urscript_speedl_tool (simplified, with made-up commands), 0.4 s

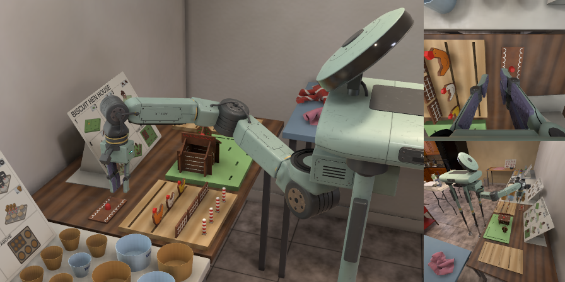R -269 819 1333, 0 100 0, -94 0 33, 24. Base. Camera 926, 0 45 89, 100 -1 0

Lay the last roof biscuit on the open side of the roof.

speedl(in_tool([-0.009, 0.079, -0.010, 0.00, 0.00, 0.00]), a=5)
rq_move(179)
set_base([0.000, 0.000, 0.000])
